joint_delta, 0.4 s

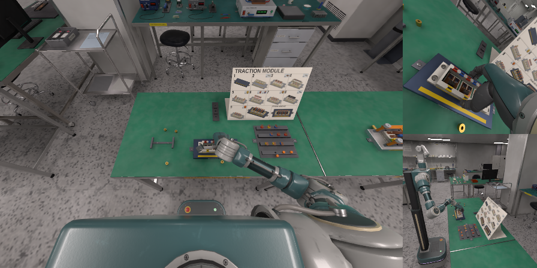R joints 16 39 -56 120 2 -76 63, 417 -82 35, 0 -1 -100, 100 1 0, 55, tips 16 11 124, 24 81 125, 6 81 124, -10 43 57, -22 41 51. Torso joints 786. Base. Head 0 60. Camera 116 -4 690, 50 0 -87, 0 -100 0

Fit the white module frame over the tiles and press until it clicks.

R497497485471490525510485t504545486i498477496m499478493r500500500l500501499 T499 B500500500
